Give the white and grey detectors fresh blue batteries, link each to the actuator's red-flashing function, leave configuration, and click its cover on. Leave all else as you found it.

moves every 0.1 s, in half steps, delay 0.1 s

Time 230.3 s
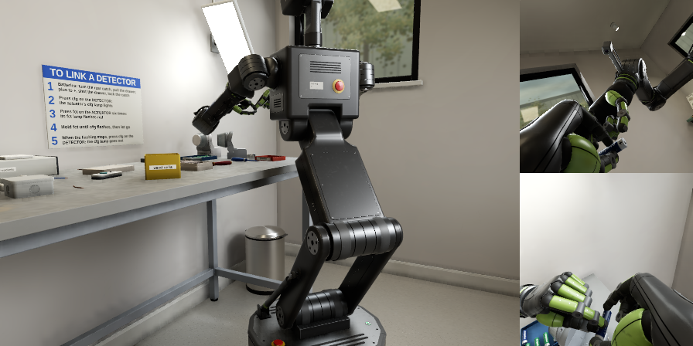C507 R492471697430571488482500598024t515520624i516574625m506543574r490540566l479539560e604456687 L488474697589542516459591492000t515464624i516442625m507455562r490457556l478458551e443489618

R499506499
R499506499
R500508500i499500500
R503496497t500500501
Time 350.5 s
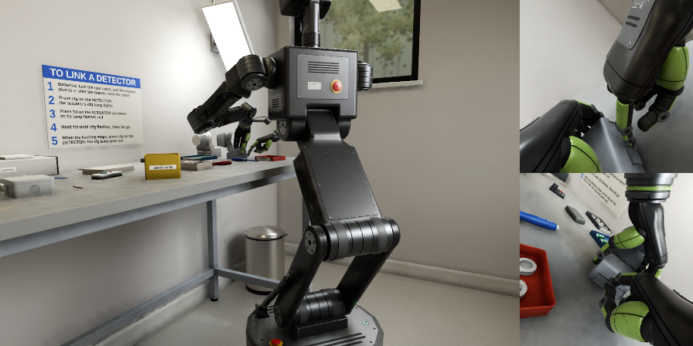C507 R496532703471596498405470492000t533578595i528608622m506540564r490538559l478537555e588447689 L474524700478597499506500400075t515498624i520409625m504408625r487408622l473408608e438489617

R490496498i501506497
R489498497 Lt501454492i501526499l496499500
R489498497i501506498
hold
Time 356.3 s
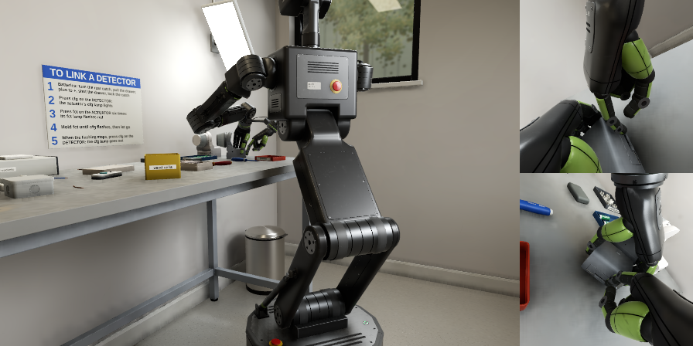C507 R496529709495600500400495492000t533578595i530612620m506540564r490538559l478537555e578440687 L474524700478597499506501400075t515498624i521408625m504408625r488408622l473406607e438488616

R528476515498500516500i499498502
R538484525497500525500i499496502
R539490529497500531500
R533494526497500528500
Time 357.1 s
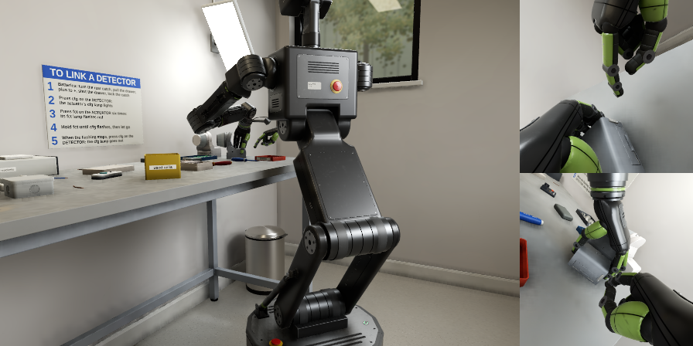C507 R505524716471596498405471492000t533578595i529610621m506540564r490538559l478537555e599451689 L474524700478597499506501400075t515498624i521408625m504408625r488408622l473406607e438488616

R493510481
R485520464
R481528454500498500500
R481530454
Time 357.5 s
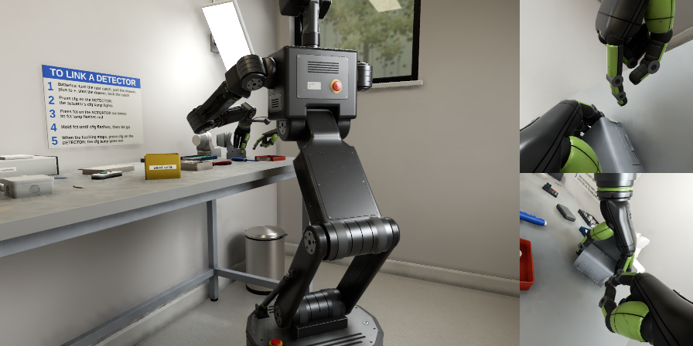C507 R503526712471596498405471493000t533578595i529610621m506540564r490538559l478537555e599451689 L474524700477597499506501400075t515498624i521408625m504408625r488408622l473406607e438488616

R480524461
R479514473
R483508486
R490502493
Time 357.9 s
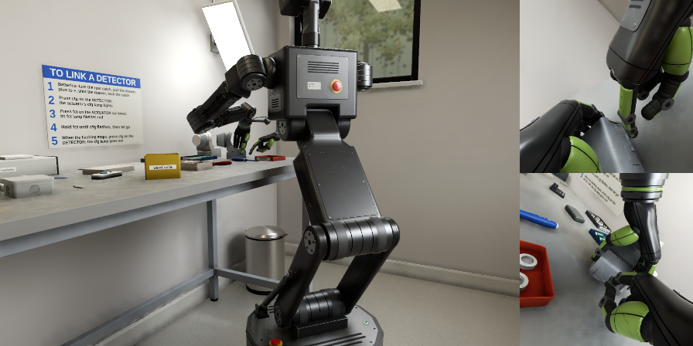C507 R499532704471596498405471492000t533578595i529610621m506540564r490538559l478537555e596454689 L474524700478597499506501400075t515498624i521408625m504408625r488408622l473406607e438488616

R496498498
R494496500
R494498500
R493498498
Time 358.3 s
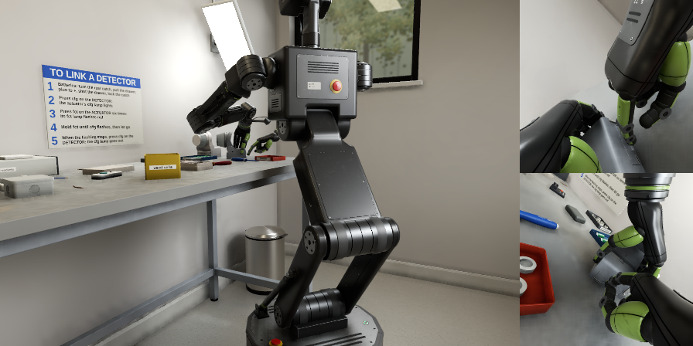C507 R496532704471596497405471492000t533578595i529610621m506540564r490538559l478537555e593454689 L474524700478597499506501400075t515498624i521408625m504408625r488408622l473406607e438488616

R494498497
R493498498 Lt503454492
R494498500
R493498498
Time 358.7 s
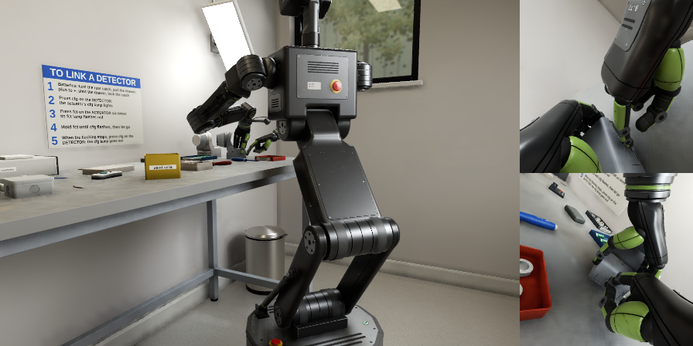C507 R495532704471596498405471492000t533578595i529608622m506540564r490538559l478537555e592454689 L474524700478597499506501400075t515498624i521408625m504408625r488408622l473406607e438488616

R493498498
R492500497
Ri500506498
Ri500508498
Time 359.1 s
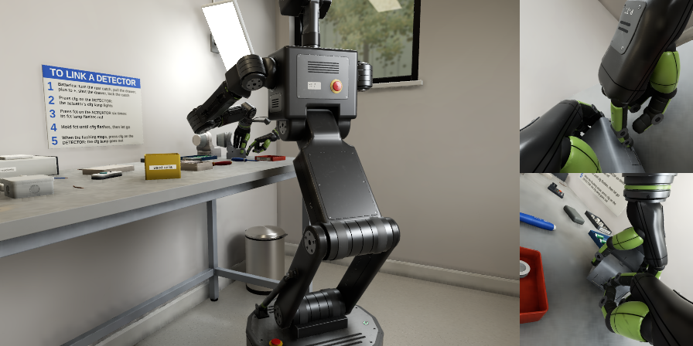C507 R494532704471596497405471492000t533578595i529604623m506540564r490538559l478537555e591455689 L474524700477597499506501400075t514498624i521408625m504408625r488408622l473406607e438488616

Ri500509497
Ri500510497
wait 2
R511494506i500510496
R524490516
R521480530i500510496
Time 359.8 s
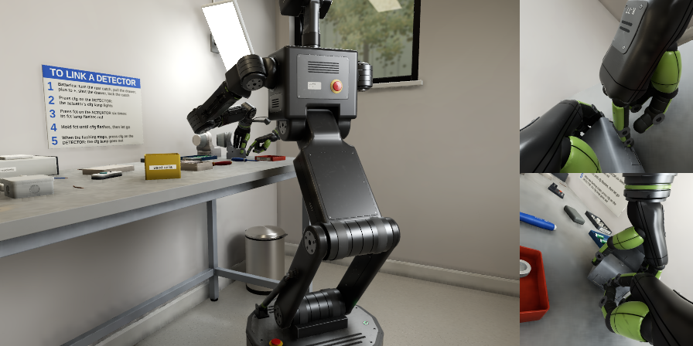C507 R496532705471596497405471492000t533578595i529611621m506540564r490538559l478537555e594454689 L474524700478597499506501400075t514498624i521408625m504408625r488408622l473406607e438488616

R509476538i501500500
R499474540i500496502
R489478532i500494502
R481486518
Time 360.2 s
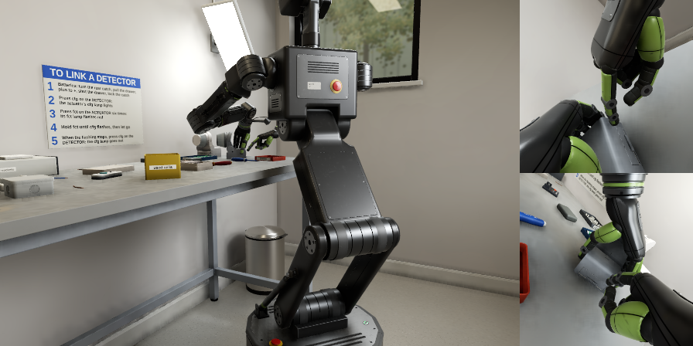C507 R497528712471596497405471492000t533578595i529614620m506540564r490538559l478537555e593453689 L474524700478597499506501400075t514498624i521408625m504408625r488408622l473406607e438488616

R479496501
R487504490500500497500
R497508486502500493500i500502500
R499500479503500480500i501503499
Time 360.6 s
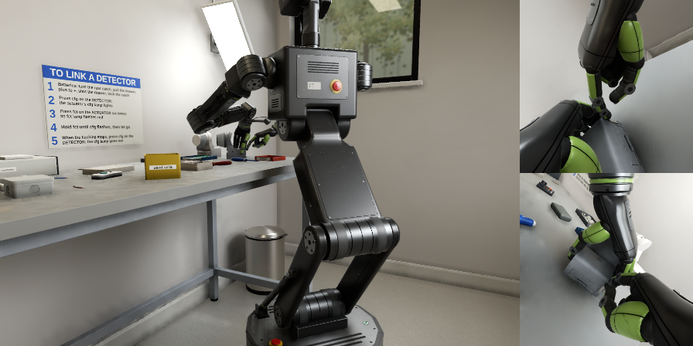C507 R494527713472596497404472492000t533578595i528607622m506540564r490538559l478537555e589452689 L474524700477597499506501400075t514498624i521408625m504408625r488408622l473406607e438488616

R498496474502500470500i501504499
R499500479503500469500i502504499e446446490
R500504486503500475500e458466491
R503512492502500484500i500505498e473490495
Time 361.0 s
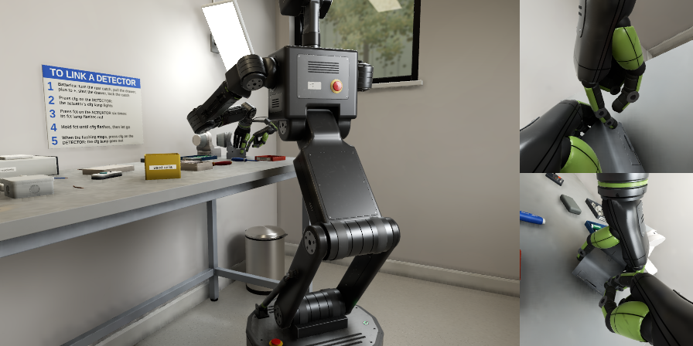C507 R495525710488599499401488491000t533578595i529608622m506540564r490538559l478537555e582442688 L474524700478597499506501400075t514498624i521408625m504408625r488407622l473406607e438488616

R506516497e490504498
R507520499i499505498e496514501
R506520500i498503499e499516501
Ri497502499
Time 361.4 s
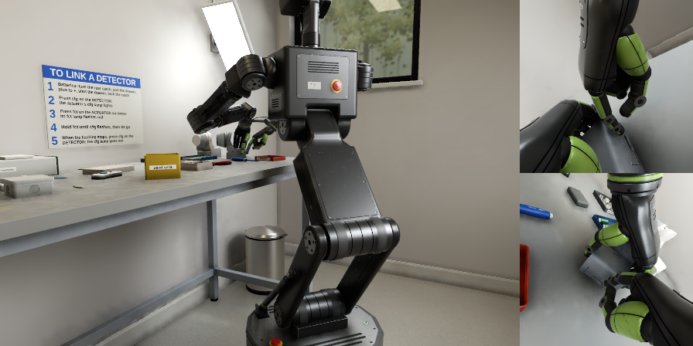C507 R496529709494600499401494491000t533578595i531611621m506540564r490538559l478537555e580443688 L474524700477597499506501400075t514498624i521408625m504408625r488407622l473406607e438488616

R501502501
R508486503i496502499
R518476507501502504500i496501499
R531476518498502516500
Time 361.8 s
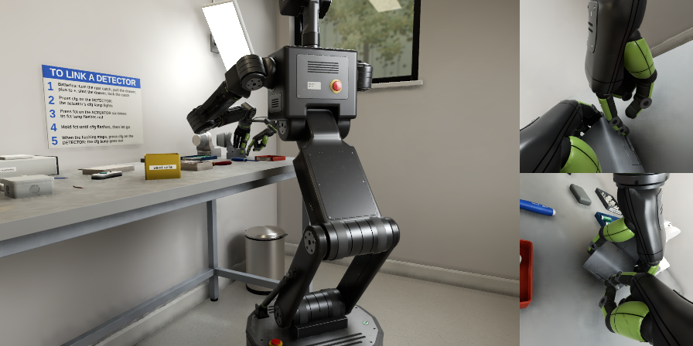C507 R497528709494600500401494491000t533578595i529613620m506540564r490538559l478537555e582441688 L474524700478597500506501400075t515498624i521408625m504408625r488407622l473406607e438488616

R538484525495500527500i500498501
R539490529497500531500
R533494526498502527500i502498501
R519496515498500516500
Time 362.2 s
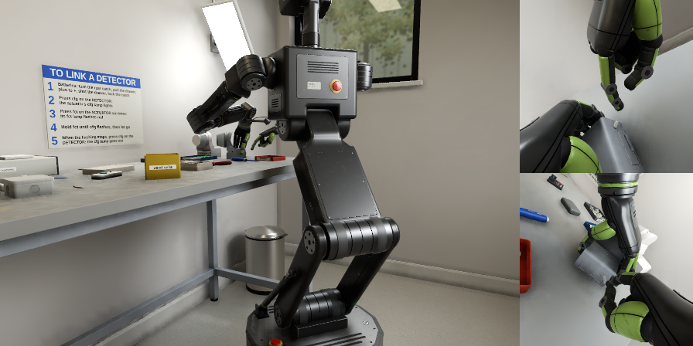C507 R503525714477597498403477491000t533578595i528611621m506540564r490538559l478537555e596449689 L474524700478597499506501400075t514498624i521408625m504408625r488408622l473406607e438488616

hold
hold
hold
Lt505453492r501508501
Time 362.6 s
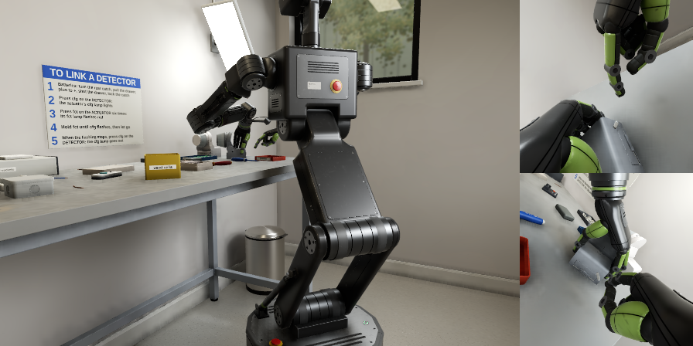C507 R505524716471596497405471491000t533578595i529610621m506540564r490538559l478537555e600453689 L474524700478597500506501400075t514498624i521408625m504408625r488407622l473406607e438488616

R501498499
R492500497
R472504494500502500500 Lr501507500
R459506492
R461506491
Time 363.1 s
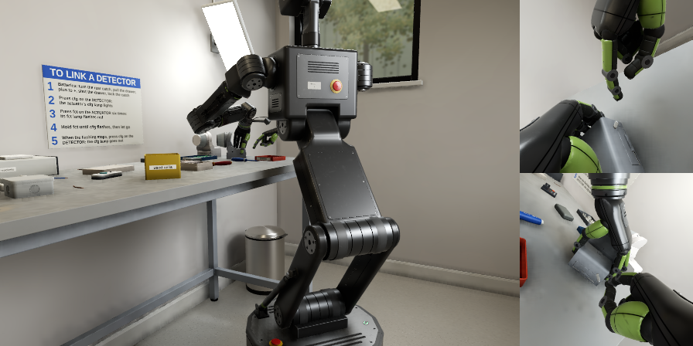C507 R501525715471596497405471492000t533578595i529610621m506540564r490538559l478537555e596454689 L474524700477597499506501400075t515498624i521408625m504408625r488408622l473406607e438488616

R469502494
R473500495
R483500494501500499500
R495506489502500496500
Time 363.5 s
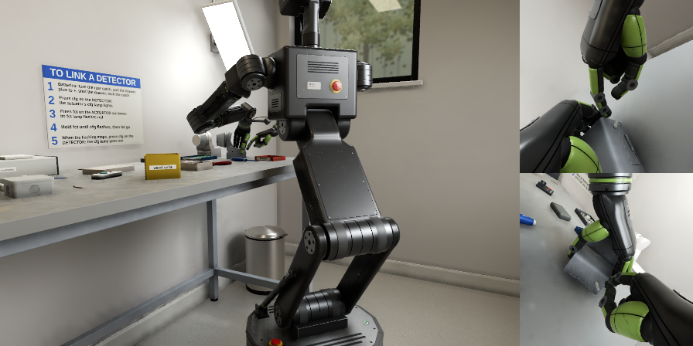C507 R495526714471596498405471492000t533578595i529610621m506540564r490538559l478537555e591455689 L474524700478597499506501400075t515498624i521408625m504408625r488408622l473406607e438488616

R499504482502500487500
R498496477501500475500
R500490480502500470500
R500494483503498472500i501504499
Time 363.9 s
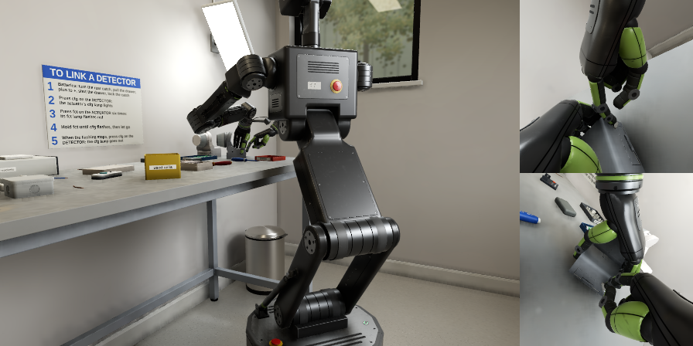C507 R494527712481598498402481493000t533578595i528607622m506540564r490538559l478537555e586448689 L474524700477597499506501400075t515498624i521408625m504408625r488408622l473406607e438488616

R503502489503498480500i501504499
R506510494i501505499e489504500
R507516496500500497500i501505498e503518503
R509520497
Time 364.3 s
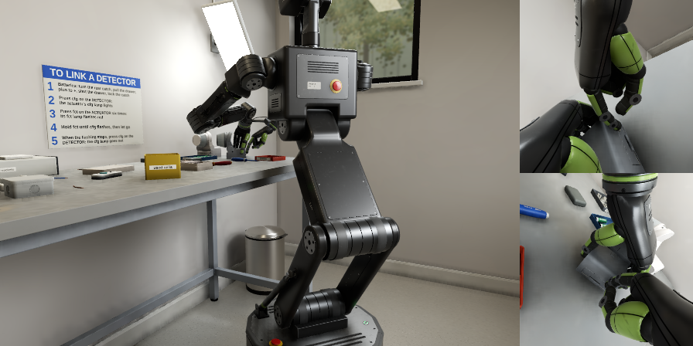C507 R496527710494600500401494492000t533578595i528610622m506540564r490538559l478537555e581442688 L474524700478597499506501400075t515498624i521408625m504408625r488408622l473406607e438488616

R506516497i501502499
hold
R506504497i500499500
R513492499500500497500
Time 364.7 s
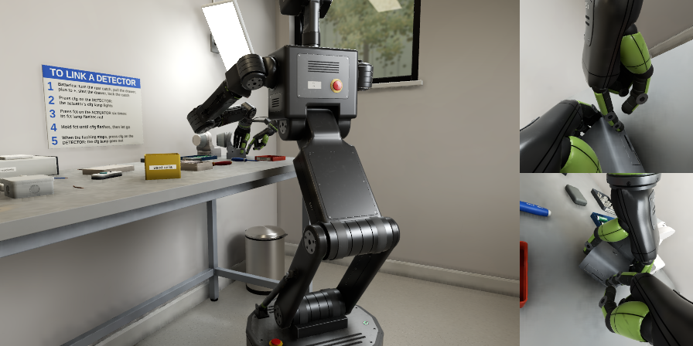C507 R497528710492600499401492492000t533578595i529613620m506540564r490538559l478537555e582443688 L474524700477597499506501400075t515498624i521408625m504408625r488408622l473406607e438488616

R521482508500500506500i500498501
R532480522500500520500i499498501
R539488526498500527500
R539492529497500528500
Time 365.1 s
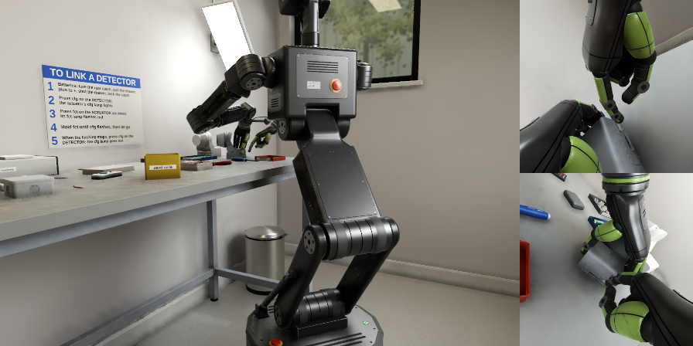C507 R500526712486599499401486492000t533578595i529612621m506540564r490538559l478537555e590445689 L474524700478597500505501400075t515498624i521408625m504408625r488408622l473406607e438488616

R526492522498500521500i500499500
R513496510500500511500
hold
hold
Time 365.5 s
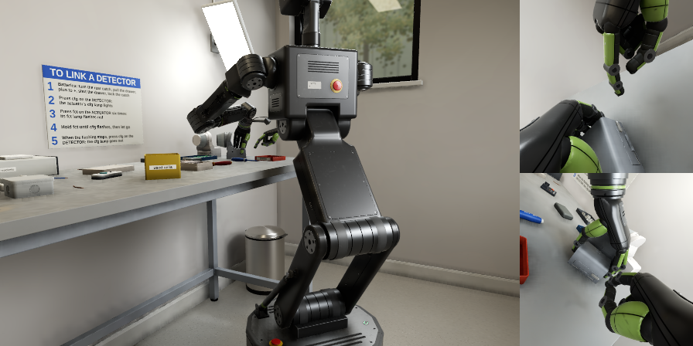C507 R505524716471596498405471492000t533578595i529610621m506540564r490538559l478537555e601454689 L474524700477597499506501400075t515498624i521408625m504408625r488408622l473406607e438488616

hold
R507482499 L503488494
R516462499 L503462494
R523444500 L500432500
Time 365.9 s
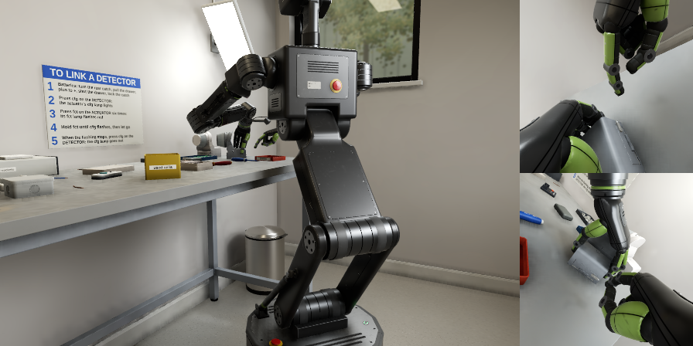C507 R506522717470596498405470492000t533578595i529610621m506540564r490538559l478537555e603452688 L474522700478598498505500400075t518498624i521408625m504408625r488408622l472406607e438487617

R526438498 L499412499500502500500t499453492m500513500l499500500
R523448498 L488406487500516497500
R516462499 L471414478497532491500
R507480499 L453442471496546487500
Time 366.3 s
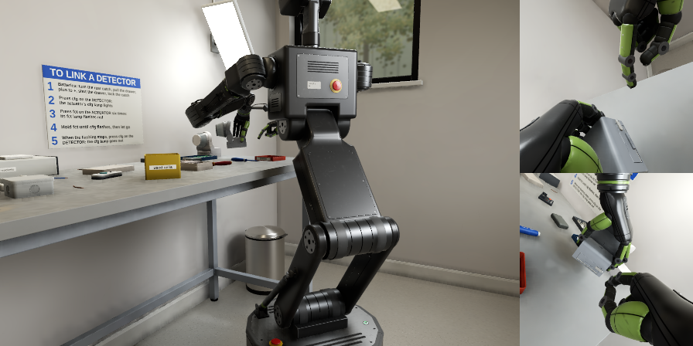C507 R511512717470595498405470492000t533578595i529610621m506540564r490538559l478537555e608445688 L473507699479598500500500400075t518498624i522408625m505408626r488408622l472406607e435481618

R500494497 L444466468495554486500
L440478466495558486500t498454492l499500500
L441478465496558484500
L443478463496558487500
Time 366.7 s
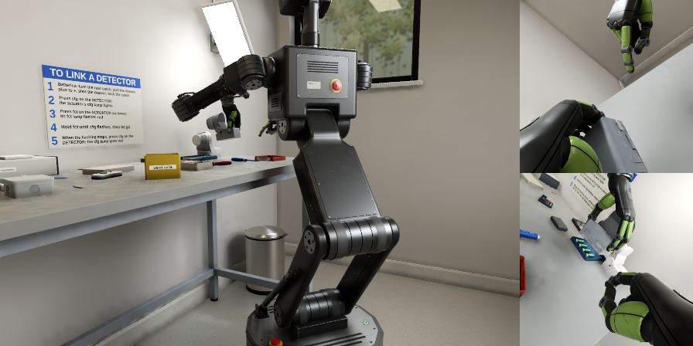C507 R511509717471596498405470492000t533578595i529610621m506540564r490538559l478537555e609443687 L462498693490599502462498408075t517498624i522408625m504408626r488408622l472406607e425476607

L444476465497560491500m500514499l501500500
L446476466499562496500
L446478466500560497500
L446478466500560500500t499454492i499525499m500513498r500505500l500508503
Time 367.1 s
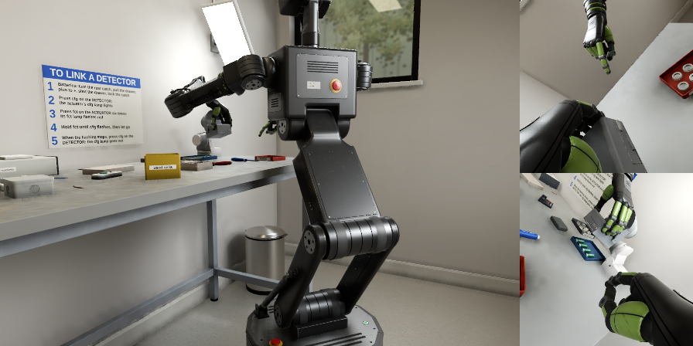C507 R511510717471596498405470492000t533578595i529610621m506540564r490538559l478537555e609444687 L448493684499600502421500439075t516498624i522408625m504407626r488407622l473405607e421471601

L446476463503562503500
L446476463506562503500t500454492i499526499r501506500l499502501
L446478463508560500500m500514499r501507500l499499500
L448478464511560500500e495460513
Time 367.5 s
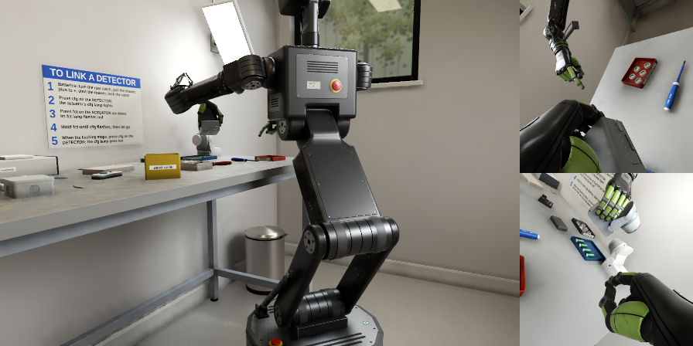C507 R511510717471596498405471492000t533578595i529610621m506540564r490538559l478537555e609444687 L437490678500600505403501475075t515497624i521408625m504407626r488407622l473409609e421468604

L448480464513558502500l499497499e491448505
L451480466513552502500e494450506
L458482471513546499500e496450507
L462484472513544499500r500506500l499498499e494438500
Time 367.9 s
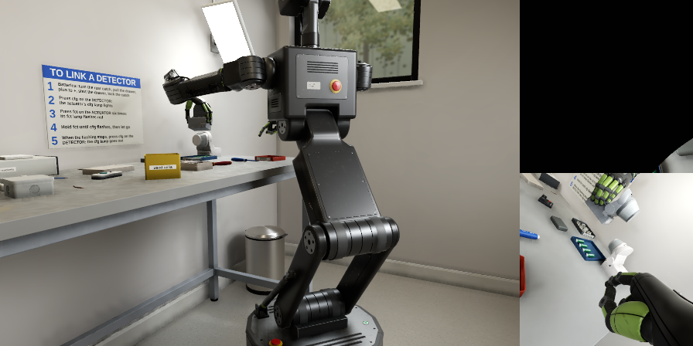C507 R511509717471596498405471492000t533578595i529610621m506540564r490538559l478537555e609444687 L424486671506599514403502523075t515497624i521408625m504407626r488407622l473406608e419456605

Re497502500 L464484474513540499500e497430500
L471486478510532499500e503440503
L486492488506516500500e504468504
hold
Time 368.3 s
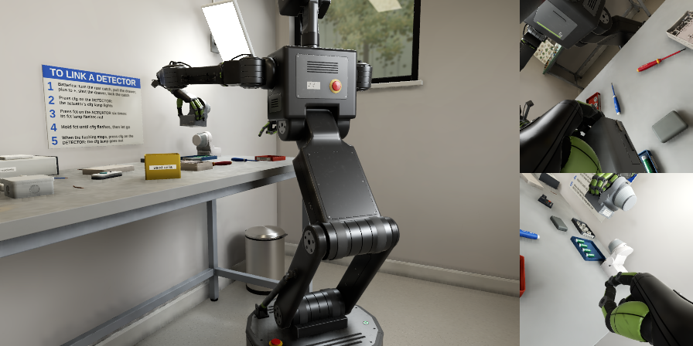C507 R511509717471596498405471492000t533578595i529610621m506540564r490538559l478537555e609443687 L417483666511597519412501547075t515497624i521408625m504407626r488407622l473407608e418445604

hold
hold
hold
hold
R506496497 L506496497
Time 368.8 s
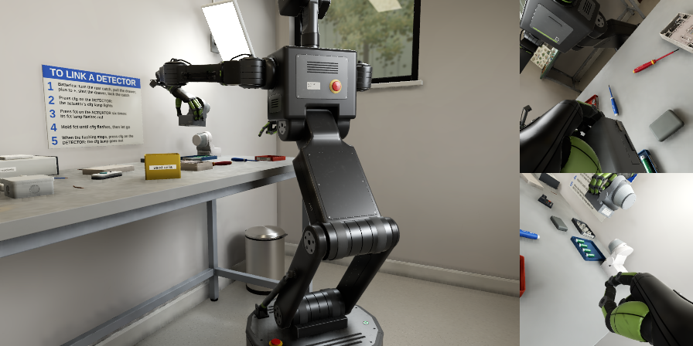C507 R511510717471596498405471492000t533578595i529610621m506540564r490538559l478537555e609444687 L416483666511597520412500548075t515497624i521408625m504407626r488407622l473407608e418444604

hold
hold
hold
B500500497
B501498487
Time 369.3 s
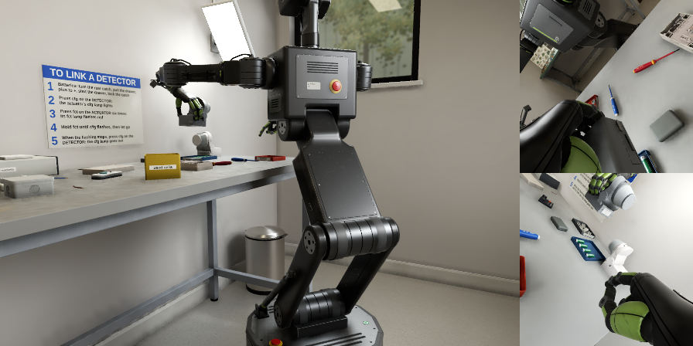C507 R511509717471596498405471492000t533578595i529610621m506540564r490538559l478537555e609443687 L417483666511597520412500548075t515497624i521408625m504407626r488407622l473407608e418444604

B502496470
R506500500500500500500 B503495454
R507500502 B504494442
B504492436
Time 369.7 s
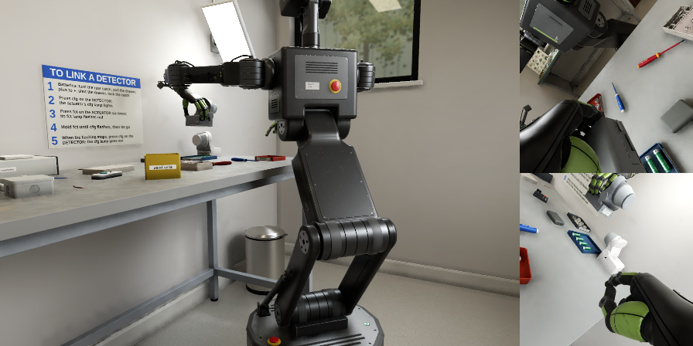C507 R524509720471596500404471500000t533578595i529610621m506540564r490538559l478537555e619443683 L425483678513597519417500555075t515497624i521408625m504407626r488407622l473407608e422444616

B504492436
B503493439
B503494448
B502495462
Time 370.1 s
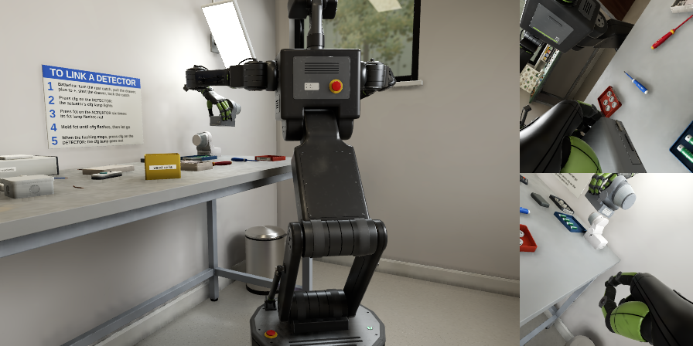C507 R557510725471596506407471521000t533578595i529610621m506540564r490538559l478537555e643443666 L452483705516597515431500572075t515497624i521408625m504407626r488407622l473406608e436444646

B501497479
hold
hold
hold
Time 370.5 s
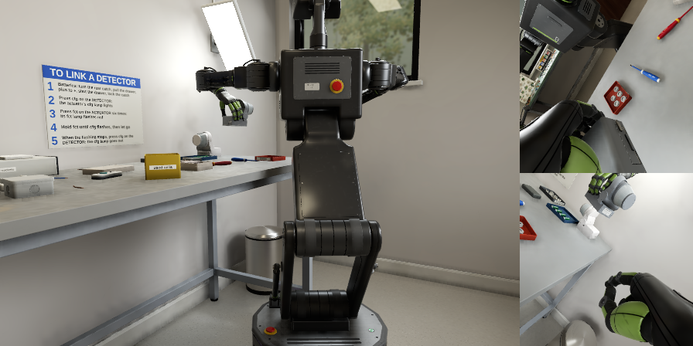C507 R567509724472596508408470526000t533578595i529610621m506540564r490538559l478537555e647443663 L460483710517597514435500576075t515497624i521408625m504407626r488407622l473406608e439444651

hold
Ll500498499
hold
hold
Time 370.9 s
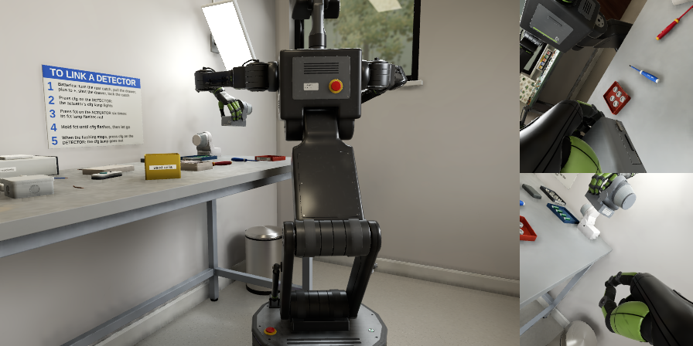C507 R566509724472596508408471526000t533578595i529610621m506540564r490538559l478537555e647443663 L459483710517597515434500576075t515497624i521408625m504407626r488407622l473406607e439444651

Lm500513498l499503501
hold
Ll498499500
L503508497
